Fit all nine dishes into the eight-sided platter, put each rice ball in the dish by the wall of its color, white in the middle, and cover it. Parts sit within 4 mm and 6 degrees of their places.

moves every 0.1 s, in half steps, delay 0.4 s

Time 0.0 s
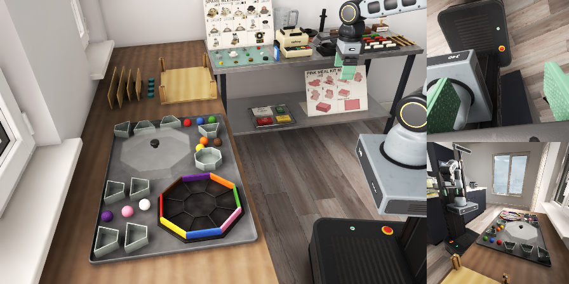C537 R601621511499600501510500599094e651549446

hold
B504500496
B514500485
B527499469
B540498453
B551497442
R499500503 B558497437
B562496434
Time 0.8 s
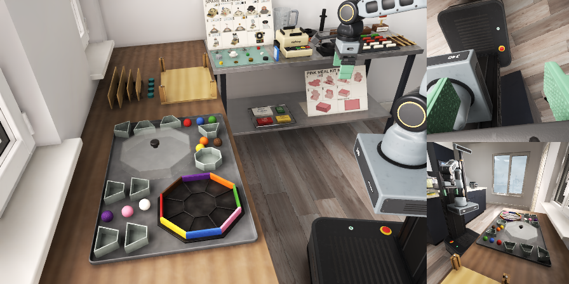C537 R598621514499600501514499599094e645549447

B563496431
B559496435
B553497443
R502500499 B545498452
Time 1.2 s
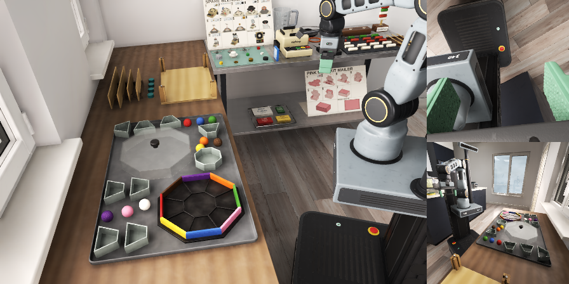C537 R587621529499600501533500595094e620549454

B534499464
B521499478
B509500493
R501500497 B503500508
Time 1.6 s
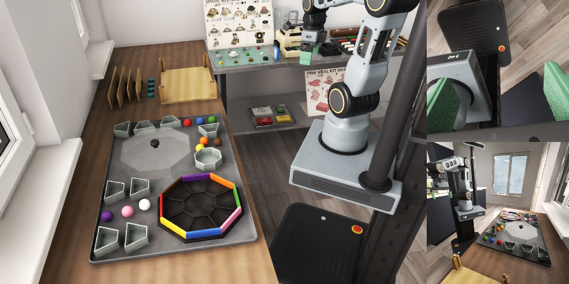C537 R578621546500600501549500587094e598549465

B505500521
B510500534
R496500502 B514500545
B517500556
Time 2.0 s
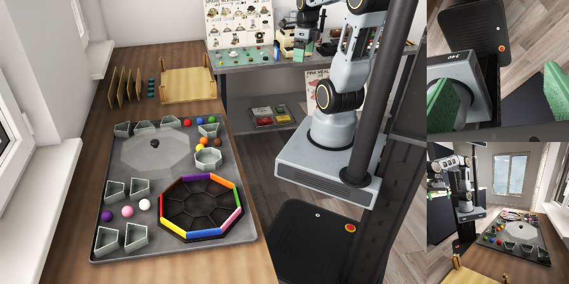C537 R576621549500600501552500586094e593549469

B519501565
B521501572
R499500498 B523501578
B524502580
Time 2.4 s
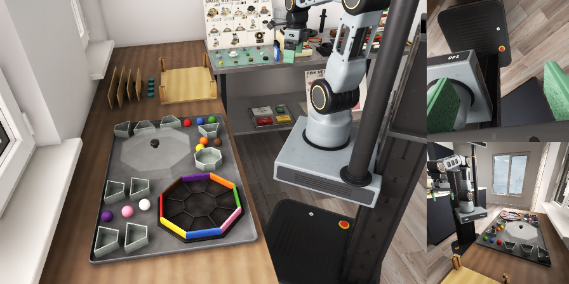C537 R562621548500600501541500591094e589549470

B524502581
B524502577
B522501571
B520501566
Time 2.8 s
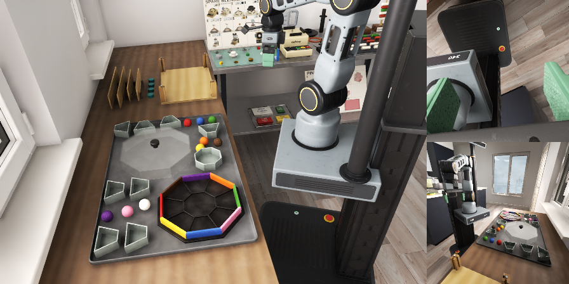C537 R538621541499600501520500598094e582549471

B517501558
B515501549
B511501536
B507500521
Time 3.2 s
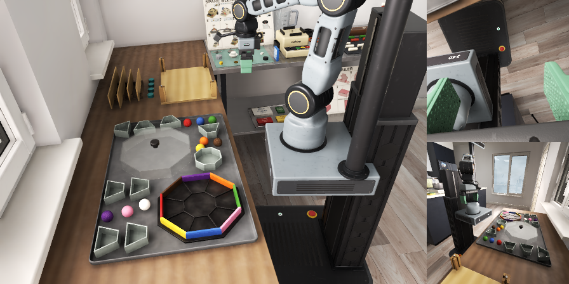C537 R516621530499600500499500600094e574549471

R503498501 B503500509
R501500502
R501500502
hold
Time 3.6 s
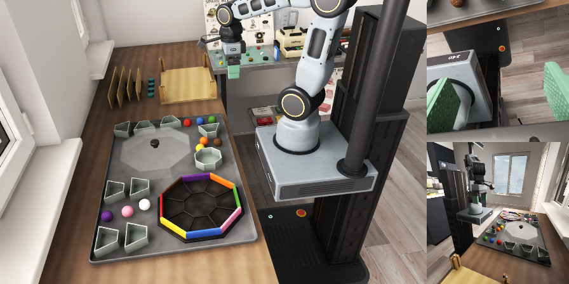C537 R506621522499600500488500599094e571549470

hold
R489524501500500500490
R479550502500498500474
R466576505500496500500
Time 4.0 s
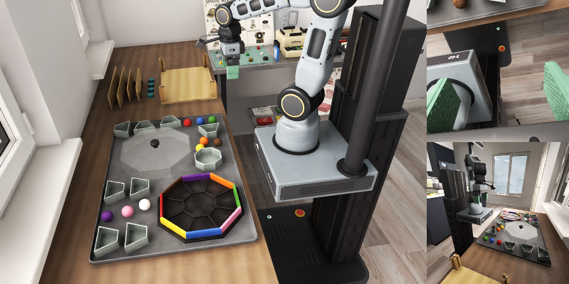C537 R506621522499600500487500599094e570549470

R459590504500496500460
R455600506500496500460
R454602507500496500460
R454600504501496502460
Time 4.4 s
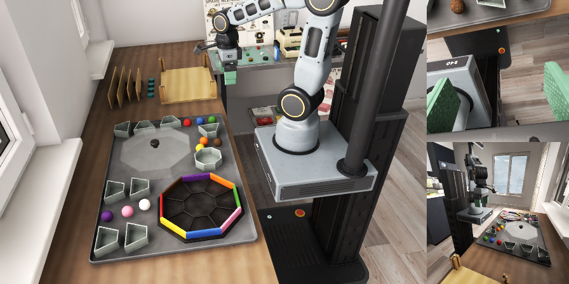C537 R502631522499600500485500599094e565548475

R454600504501496502460
R457594505501496502460
R462584505501496502465
R474568503
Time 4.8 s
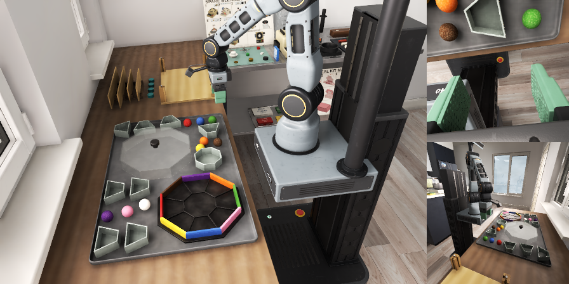C537 R492652523500600500483500598059e547550486

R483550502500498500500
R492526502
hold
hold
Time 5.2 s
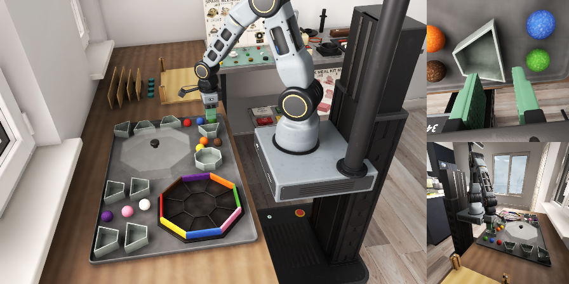C537 R484671524500600501480499598023e531556495

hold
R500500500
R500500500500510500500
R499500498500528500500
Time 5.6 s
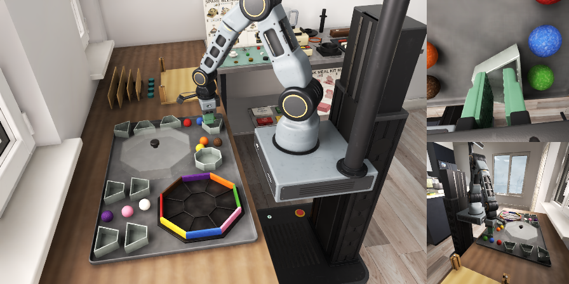C537 R483674525500600500480500598015e528557497

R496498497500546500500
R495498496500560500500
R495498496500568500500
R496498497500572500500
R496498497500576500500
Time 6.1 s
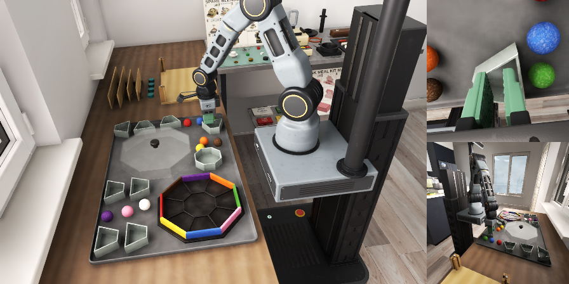C537 R483674524500600500494500600015e528557497

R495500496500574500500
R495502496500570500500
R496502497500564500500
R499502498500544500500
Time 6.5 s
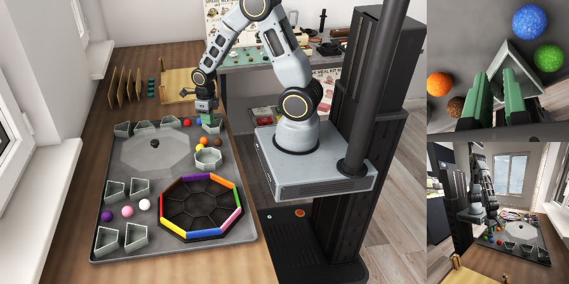C537 R482674524500600500543500590015e528557496

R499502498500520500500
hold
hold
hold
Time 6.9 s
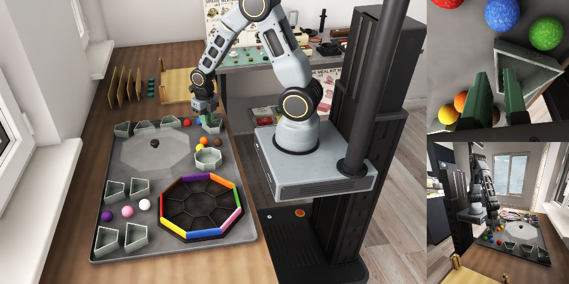C537 R481674523500600500581500559015e527557496

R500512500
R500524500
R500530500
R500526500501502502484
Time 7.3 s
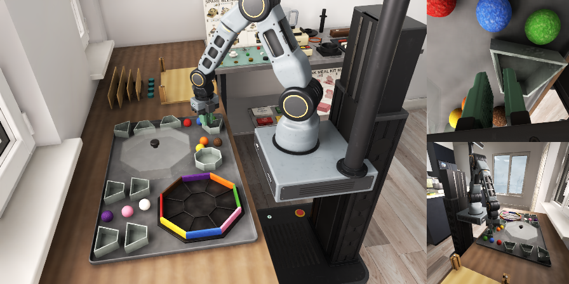C537 R481674523500600500583500555015e527558496

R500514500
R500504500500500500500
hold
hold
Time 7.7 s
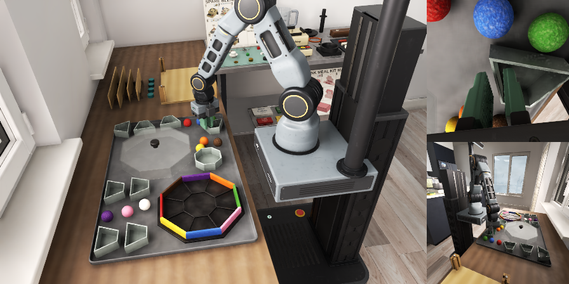C537 R481680523499600500583500555015e524560498

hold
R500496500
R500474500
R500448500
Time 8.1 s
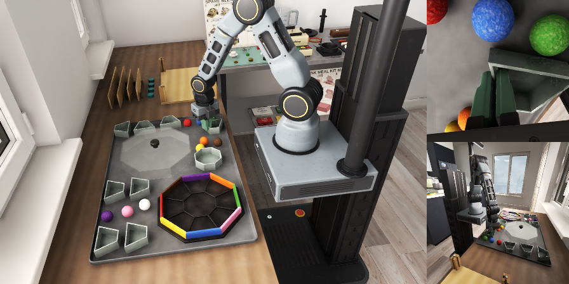C537 R481680523499600500583500555002e523560499

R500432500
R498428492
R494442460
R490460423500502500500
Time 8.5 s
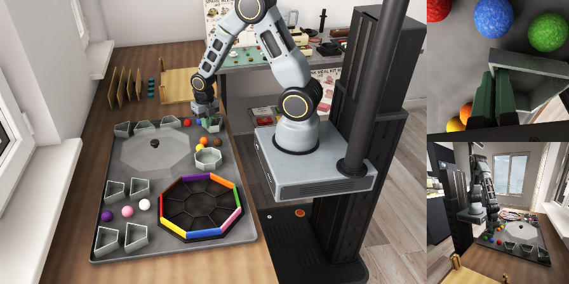C537 R481675523499600500583501555002e527558497

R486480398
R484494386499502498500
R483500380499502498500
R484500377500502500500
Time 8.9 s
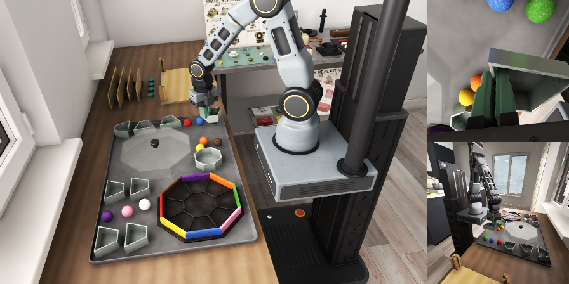C537 R480662514499600501584500555002e536553489

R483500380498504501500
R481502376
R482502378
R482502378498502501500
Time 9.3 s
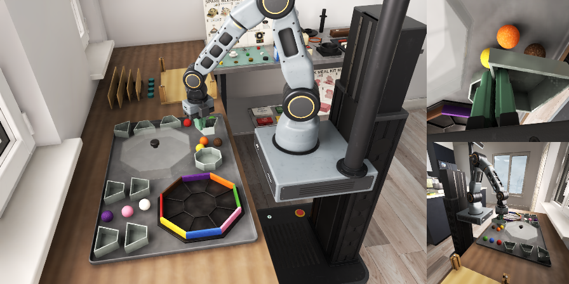C537 R476661489500600501585500553002e536552481

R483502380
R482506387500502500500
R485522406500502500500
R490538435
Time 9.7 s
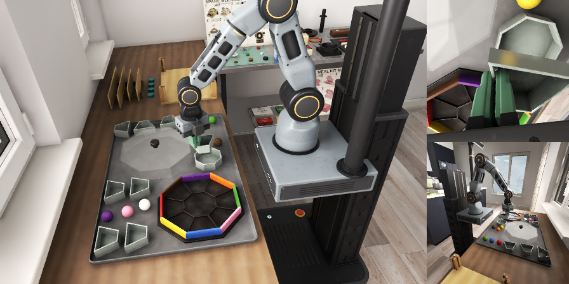C537 R472661463499600500586500552002e533553473

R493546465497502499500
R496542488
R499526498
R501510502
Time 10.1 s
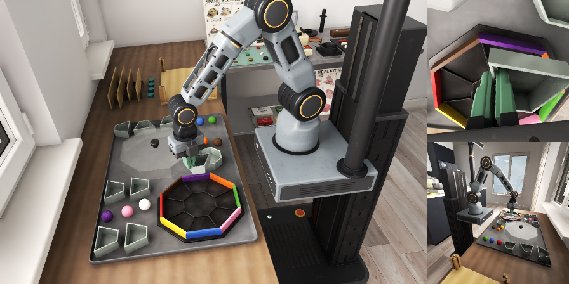C537 R469666443499600501586500551002e527557465

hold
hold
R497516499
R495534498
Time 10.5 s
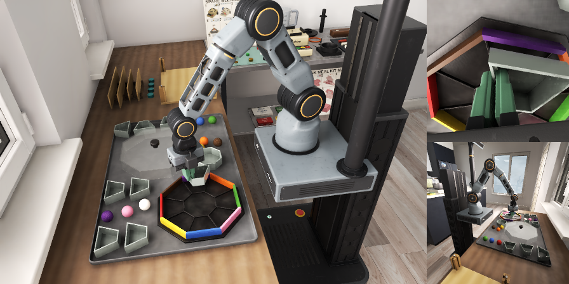C537 R469672442500600500587500550002e523559463

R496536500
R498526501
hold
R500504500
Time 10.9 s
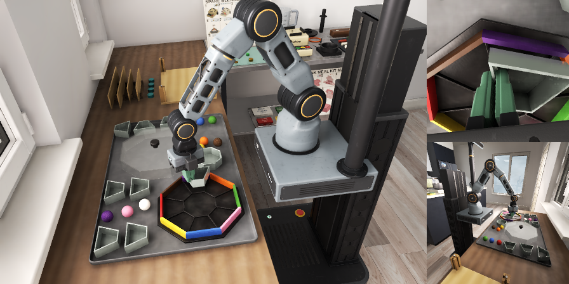C537 R468675442500600500587500550002e520561462

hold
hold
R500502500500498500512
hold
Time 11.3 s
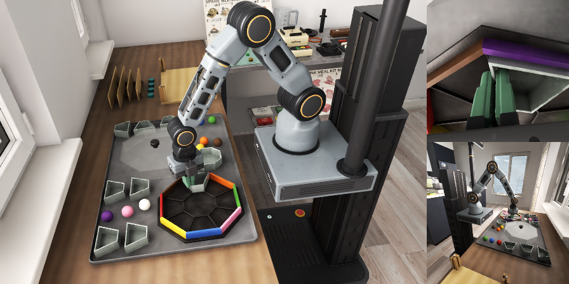C537 R468679442500600500587501550002e518563461

hold
hold
hold
hold
R500484500
